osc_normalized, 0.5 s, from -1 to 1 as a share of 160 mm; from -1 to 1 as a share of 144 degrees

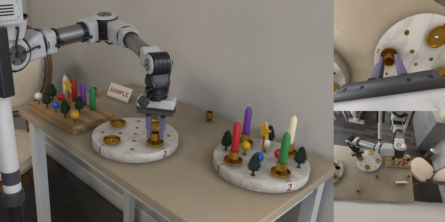R 470 -386 65, 0 -1 -100, -42 91 0, 28. Base. Camera -397 -1040 575, 76 54 -37, 59 -80 5

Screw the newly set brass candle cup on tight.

[0.000, 0.000, 0.000, -0.002, -0.004, -0.418, 1.00, 0.000, 0.000, 0.000]
